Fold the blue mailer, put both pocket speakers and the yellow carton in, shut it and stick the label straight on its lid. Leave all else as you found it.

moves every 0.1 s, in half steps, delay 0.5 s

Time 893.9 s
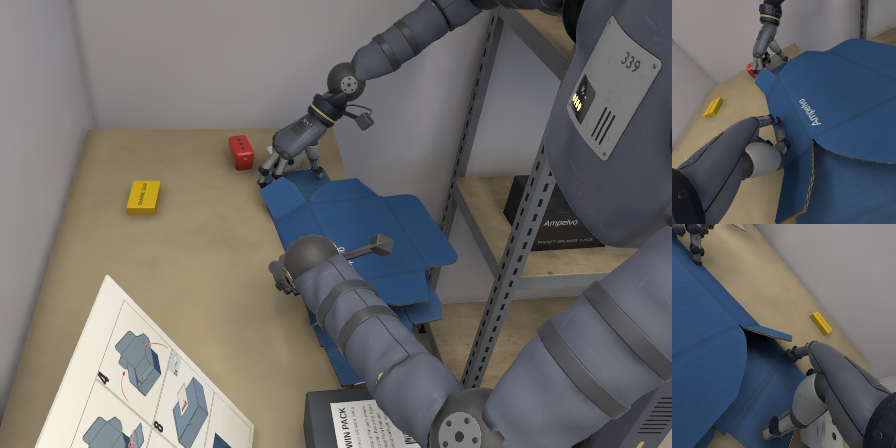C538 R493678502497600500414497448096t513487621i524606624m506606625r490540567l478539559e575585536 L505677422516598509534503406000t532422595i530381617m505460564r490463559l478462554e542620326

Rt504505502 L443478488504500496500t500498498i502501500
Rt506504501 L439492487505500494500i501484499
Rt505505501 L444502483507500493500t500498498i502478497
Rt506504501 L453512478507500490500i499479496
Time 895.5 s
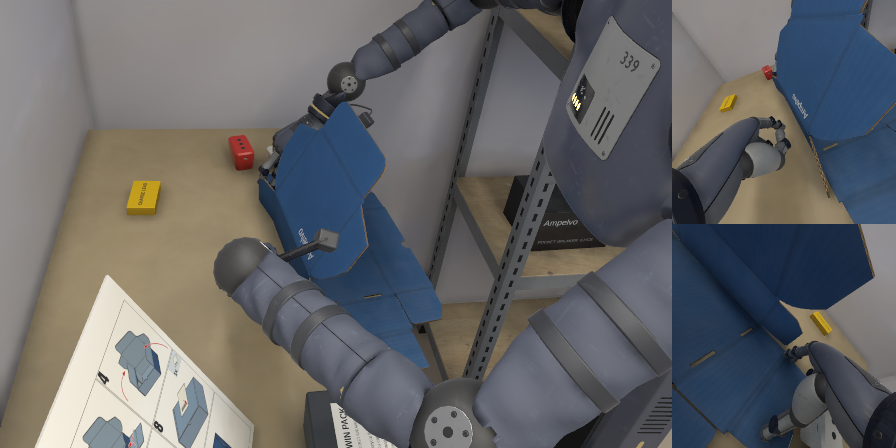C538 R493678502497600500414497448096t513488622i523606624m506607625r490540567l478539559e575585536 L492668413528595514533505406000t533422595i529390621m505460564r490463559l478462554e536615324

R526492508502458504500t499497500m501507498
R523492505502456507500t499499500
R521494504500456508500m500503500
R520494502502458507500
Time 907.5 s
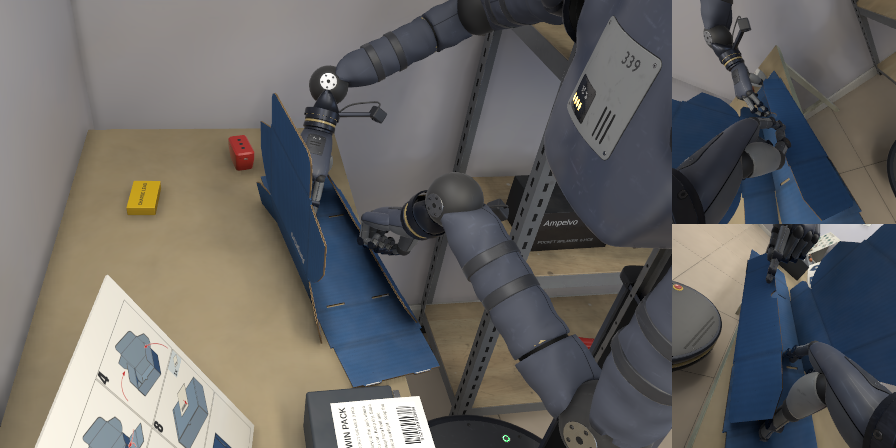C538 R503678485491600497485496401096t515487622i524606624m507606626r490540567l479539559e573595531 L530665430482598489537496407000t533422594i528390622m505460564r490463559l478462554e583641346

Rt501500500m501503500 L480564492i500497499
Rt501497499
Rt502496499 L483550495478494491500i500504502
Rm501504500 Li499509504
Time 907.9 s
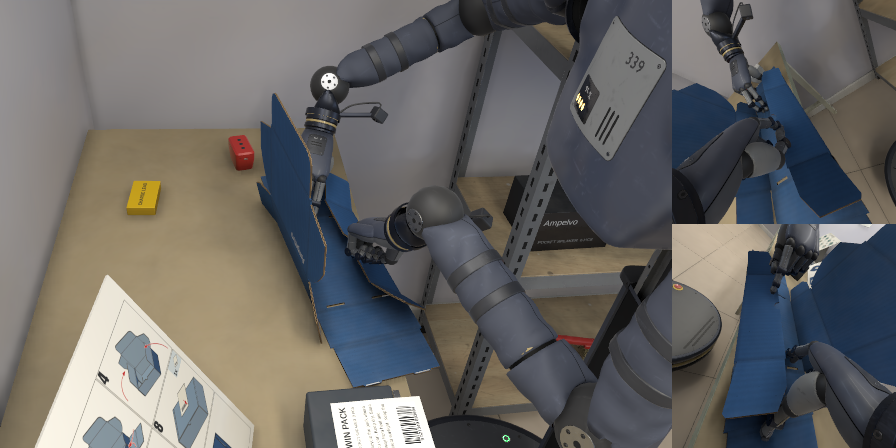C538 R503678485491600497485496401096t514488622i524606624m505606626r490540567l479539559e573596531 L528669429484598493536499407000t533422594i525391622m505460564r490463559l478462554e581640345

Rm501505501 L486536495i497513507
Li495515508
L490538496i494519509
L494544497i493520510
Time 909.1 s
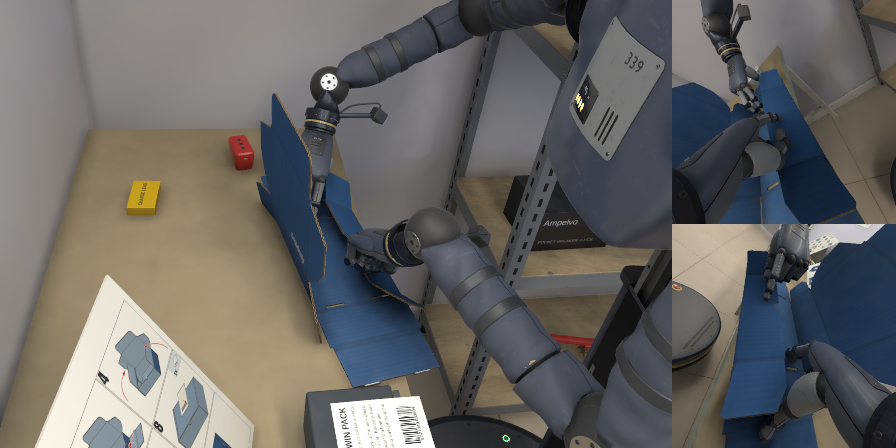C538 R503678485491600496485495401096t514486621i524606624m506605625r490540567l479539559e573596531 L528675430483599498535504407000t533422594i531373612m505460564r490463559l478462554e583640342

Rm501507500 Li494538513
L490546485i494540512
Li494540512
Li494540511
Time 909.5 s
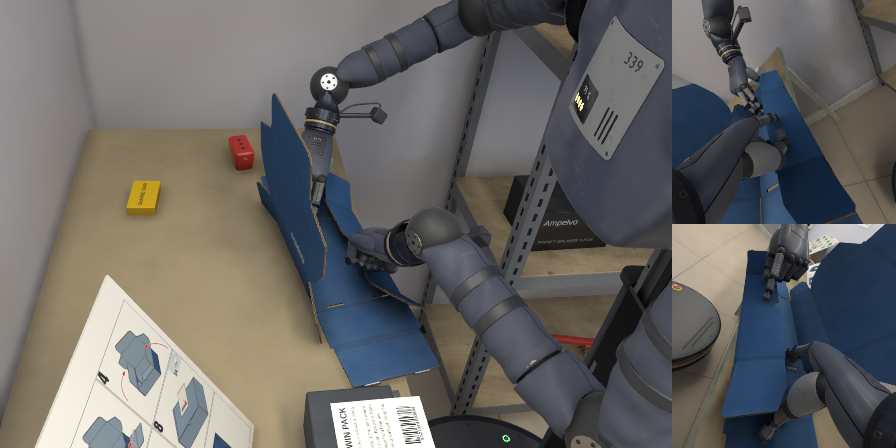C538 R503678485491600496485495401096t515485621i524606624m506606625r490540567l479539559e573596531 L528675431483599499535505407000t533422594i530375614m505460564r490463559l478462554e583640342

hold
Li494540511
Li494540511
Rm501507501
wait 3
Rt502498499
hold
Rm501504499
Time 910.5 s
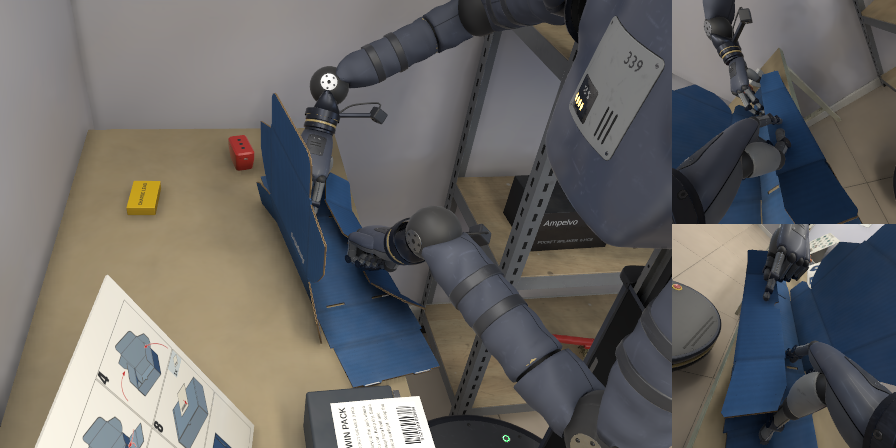C538 R503678485491600497485495401096t515485621i524606624m506606625r490540567l479539559e573596531 L528674432483598499535506407000t533422594i530378615m505460564r490463559l478462554e583640343

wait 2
Rm500503500 L489514479476494494500
L491480481479496496500
L494464486483496501500
Rt502499500m500502501 L501462493489496503500i493528503
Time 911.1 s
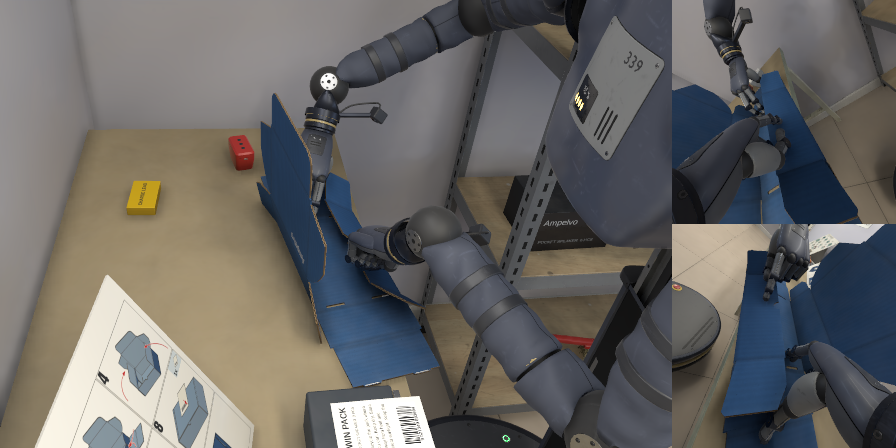C538 R503678485491600496485495401096t515485621i524606624m507608625r490540567l479539559e573596531 L528674432483598499535506407000t533422594i530378615m505460564r490463559l478462554e583640343

L524470506496496504500i496514501
L546480518499498507500i498504500
Rm499502501 L554492521497500509500i499498500
L550500517499500510500i500494500
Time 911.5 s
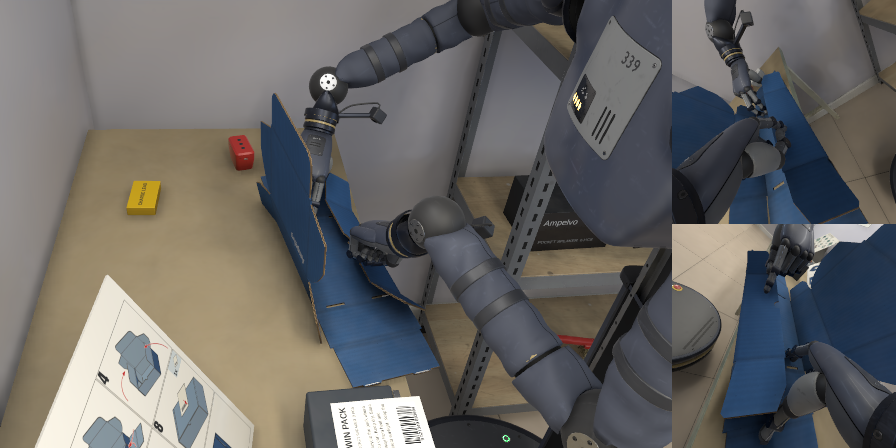C538 R503678485491600497485495401096t515485621i524606624m507608625r490540567l479539559e573596531 L528670430482598496535502406000t533422594i529401624m505460564r490463559l478462554e583641343

Rt500499500m499502502 L546508507500502511500i501492500
Rm498501502 L541514500500502511500i504481497
Rt500500499 L525512499i504482496
Rt500500499 L507506501500500503500i504484496
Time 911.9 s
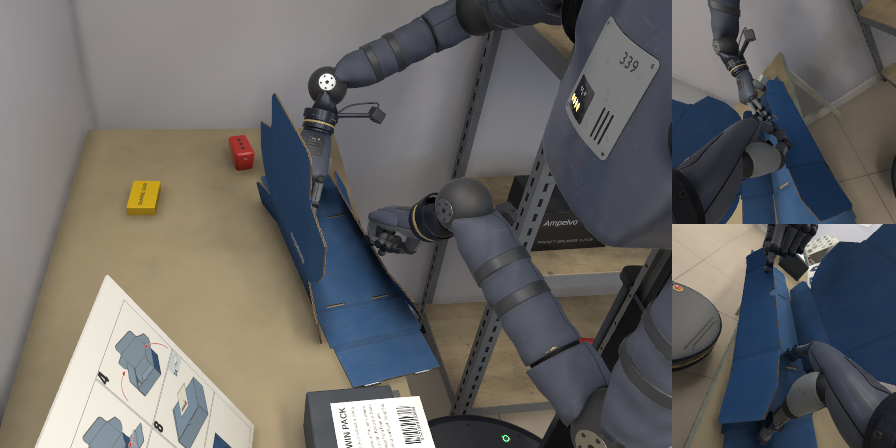C538 R502678485492600497485495401096t516484621i524606624m507608625r490540567l479539559e573596531 L535664431478597494536503407000t533423595i524417626m505460564r490463559l478462554e586641344

Li502491497
Rm499501501
hold
hold
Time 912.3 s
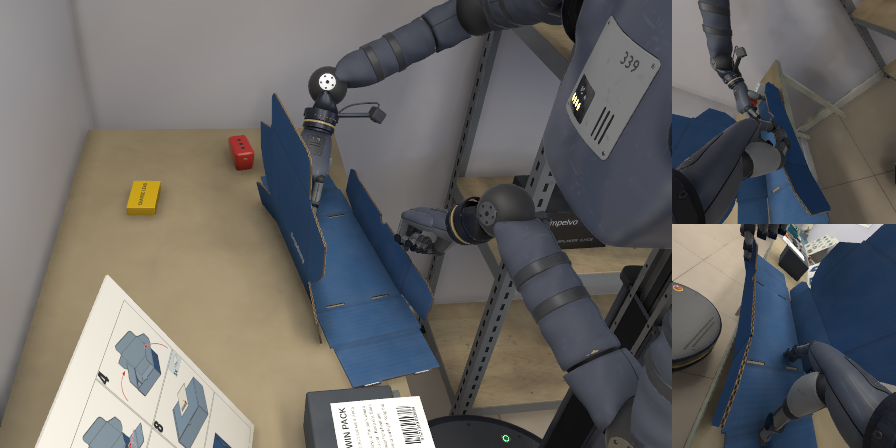C538 R502678485492600496486495401096t515484621i524606624m507607625r490540567l479539559e573596531 L545665432470595495535506407000t533422595i526403625m505460564r490463559l478462554e595641342

Rm499500501 L494504503
L493504504
L493504504
hold
Rt500500501
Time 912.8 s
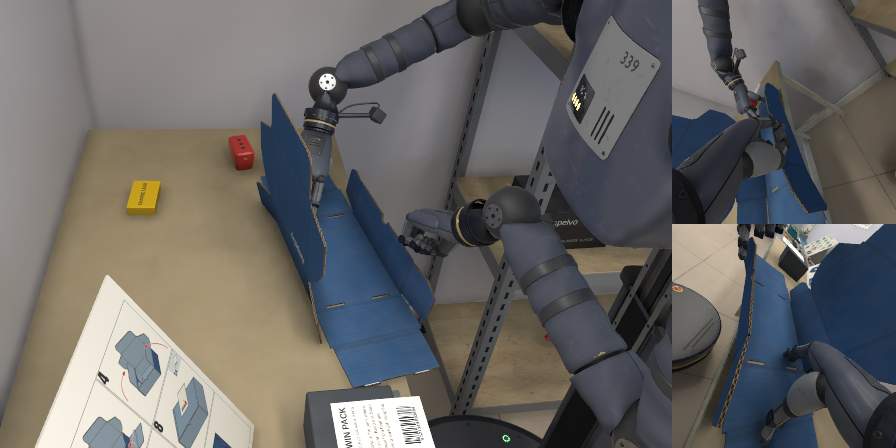C538 R503678485491600496486494401096t515485620i524606624m506607625r490540567l479539559e573596531 L546665432469595495535507407000t533422595i529390621m505460564r490463559l478462554e597641341

Rm498500502
L477500501497500497500
R502532504504500496500 L442494498494498495500
R502534504m499499502 L419494493493498490500
L419502490492496479500
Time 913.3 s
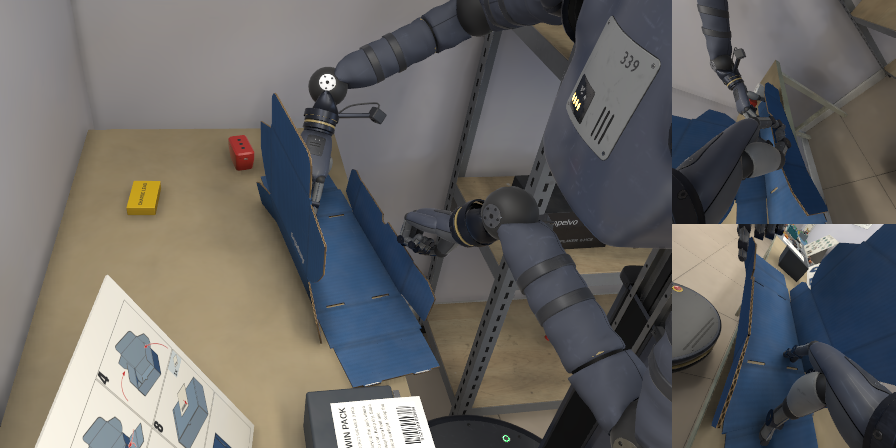C538 R503678485491600496486495401096t515484620i524606624m506607625r490540567l479539559e573596531 L545665432469595495535506407000t533422595i529390621m505460564r490463559l478462554e597641341

L432514488493496475500
L453526492497498480500
L469538493497498489500i498500500
L480544495i498500501
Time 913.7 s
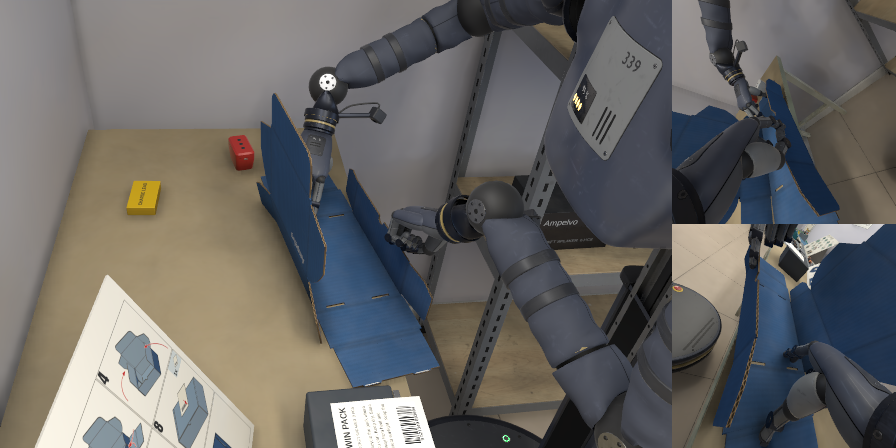C538 R503678485492600496486495401096t515484620i524606624m506607625r490540567l479539559e573596531 L539664432471595492536503407000t533422595i530390621m505460564r490463559l478462554e592641343

L484548496i498501501
L483560495i497500501
Rm500500501 L481566494
L483562495i497499500
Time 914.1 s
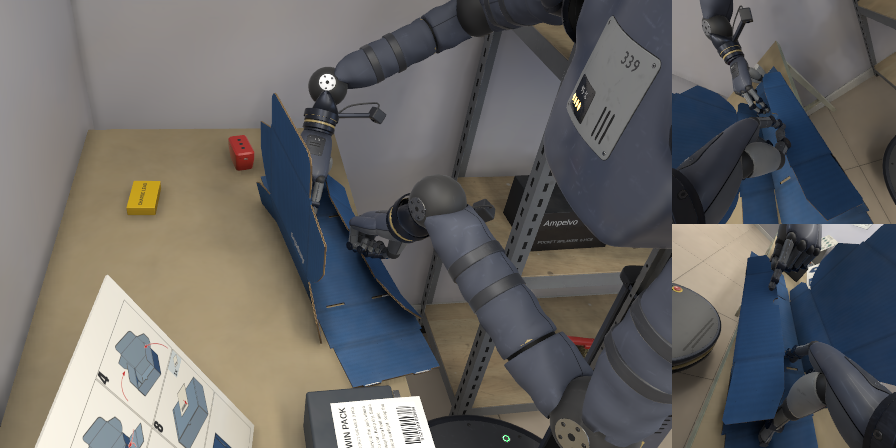C538 R503678485492600496486494401096t515483620i524606624m506606625r490540567l479539559e573596531 L528667429485598489537495407000t533422595i530390621m505460564r490463559l478462554e581640347

hold
R499534507m501501501
Rt503501500 Li494509504
Rt503501501m501500502 L487540493
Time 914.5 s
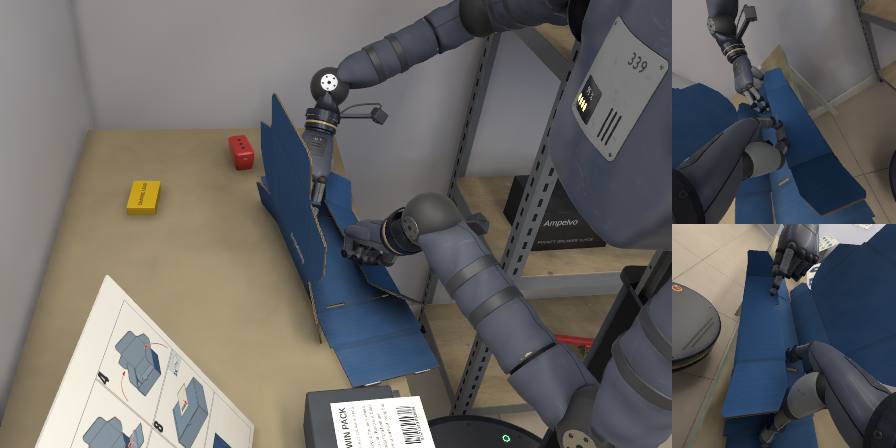C538 R503678485491599496485495401096t513483620i524606624m505606625r490540567l479539559e573596531 L526670429484599496535502407000t533422595i530391622m505460564r490463559l478462554e581640344

Rm501500502 L491544495i492512506
L494550497i491514507
L496550499i490518510
L496550496i490521511
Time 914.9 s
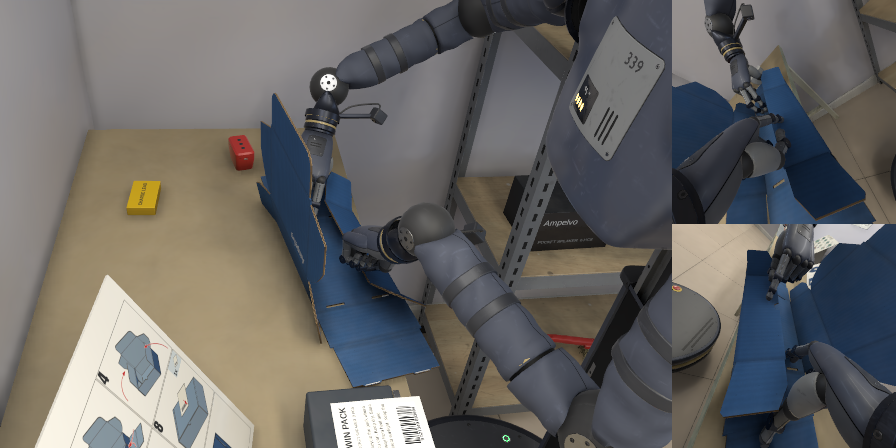C538 R503678485491600496485495401096t514483620i524606624m506607625r490540567l479539559e573596531 L526673430484599497534503406000t533422595i534378615m505460564r490463559l478462554e581640343

Li489524512
Li490527513
Li490529513
Li490531513
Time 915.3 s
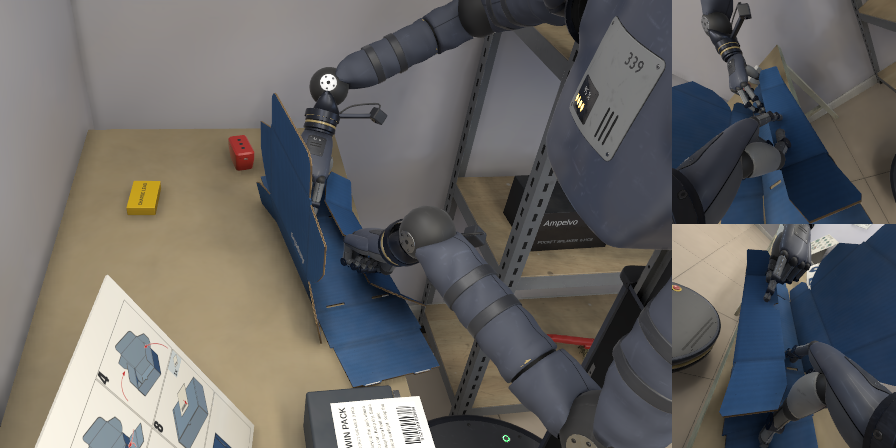C538 R503678485491600496485495401096t514483620i524606624m506606625r490540567l479539559e573596531 L527675430484599498534503406000t533422595i534373612m505460564r490463559l478462554e582640343

Li490533513
Li491535513
Rt503501500 Li491537513
Li491539513
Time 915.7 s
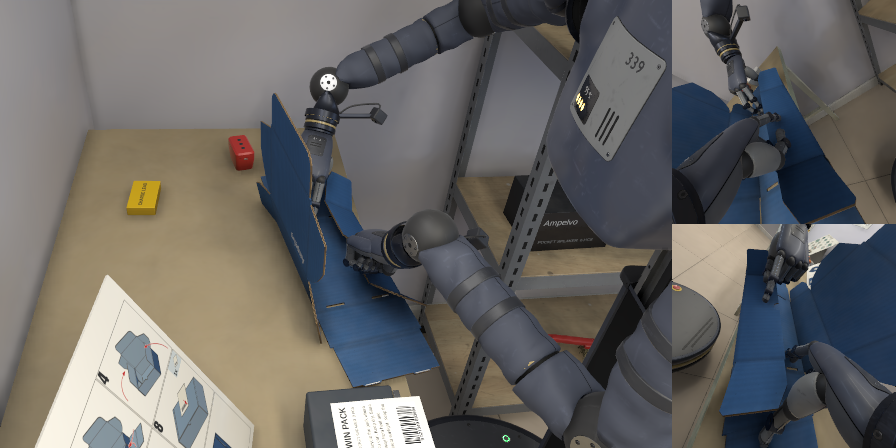C538 R503678485491600496485495401096t514483620i524606624m506606625r490540567l479539559e573596531 L528676431483599499534505406000t533422595i531373612m505460564r490463559l478462554e583640343

Rm501500501
Rt503500500 Li491539513
Li491539512
Rm501499502
Li492539511
hold
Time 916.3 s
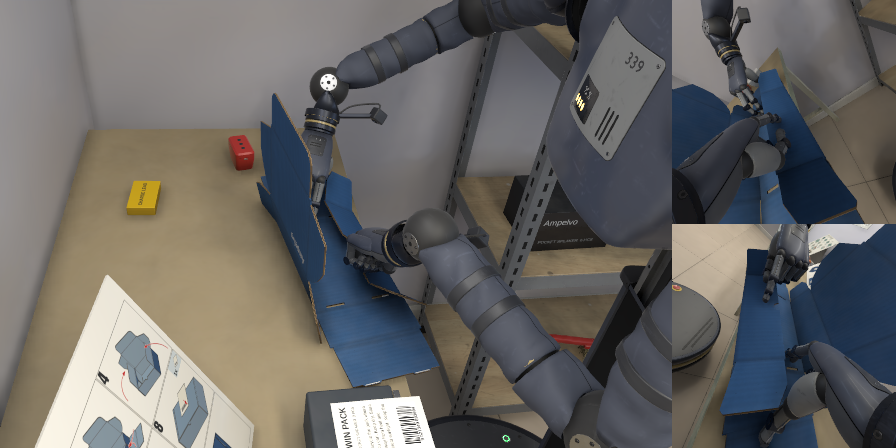C538 R503678485491599496485494401096t514483620i524606624m506607625r490540567l479539559e573596531 L528675431483599499534505406000t533422595i530375614m505460564r490463559l478462554e583640343

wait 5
L487512479477492495500
L488480478479492496500
L492464485483494501500i492536509
L501462493489494503500i492532504
Rm499498502 L524470506495496506500i495522501
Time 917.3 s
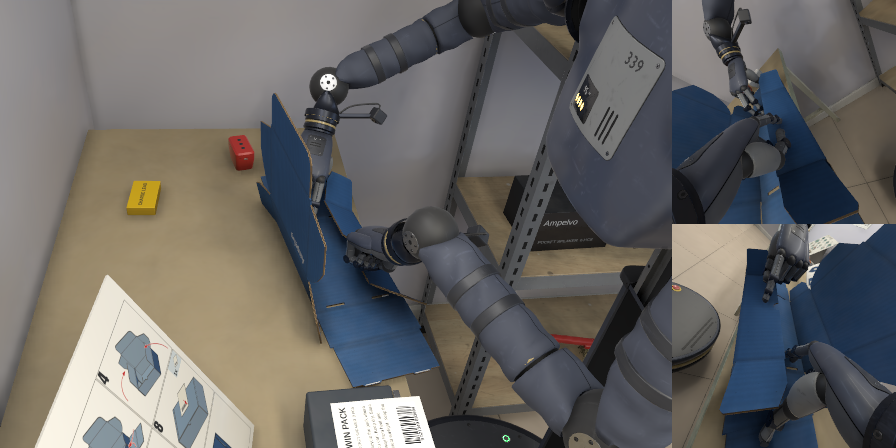C538 R503678485491599496485494401096t515484620i524606624m507607625r490540567l479539559e573596531 L528675432483599500534506406000t533422595i530377615m505460564r490463559l478462554e583640343

L546480518499498507500i498512500
Rt500500501m498499502 L554492521497500509500i499502501
L550500517498500511500i501496501
Rm498499502 L547508508500500511500i501490501
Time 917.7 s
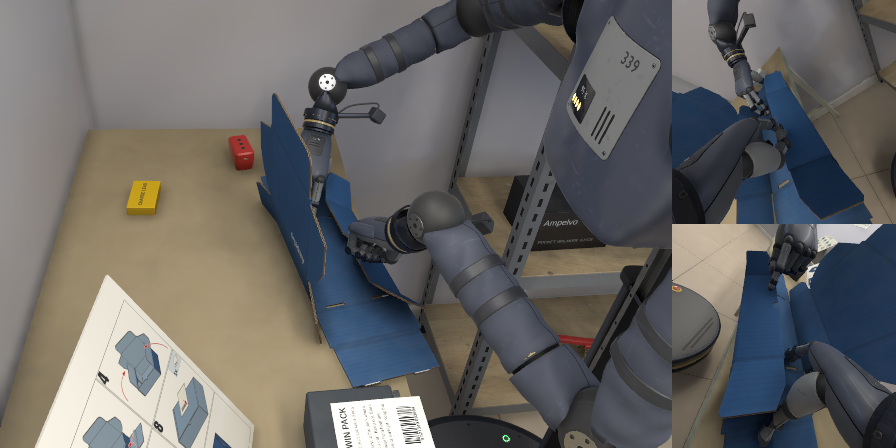C538 R502678485491600495485494401096t516483620i524606624m508607625r490540567l479539559e573596531 L528668429482598495535502406000t533422595i525408625m505460564r490463559l478462554e582641343

Rt500501500 L542514501500502511500i504481499
Rt500501500 L524512501i504480497
Rm498499502 L506506503i505484497
L496504502500500500500i504490497
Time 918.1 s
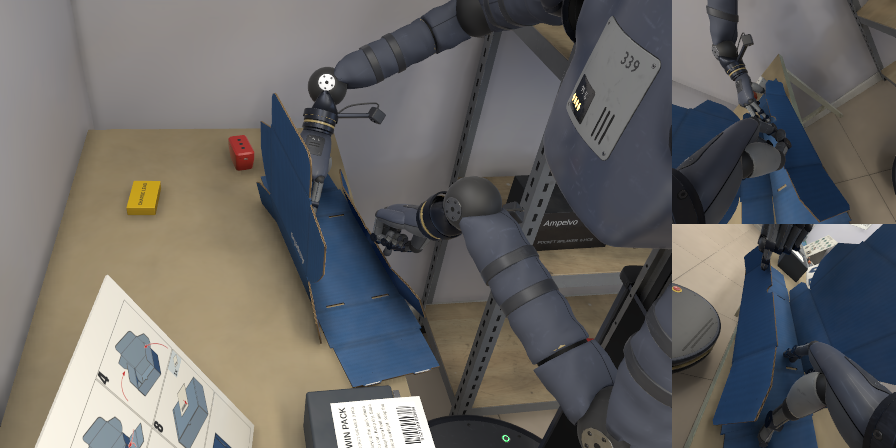C538 R502678485492600495486494401096t516483620i524606624m507606625r490540567l479539559e573596531 L537664432476597494536503407000t533423595i521421626m505460564r490463559l478462554e588641345

Li503492497
hold
Rt500500501 L496504496501500499500
L506516459506504497500
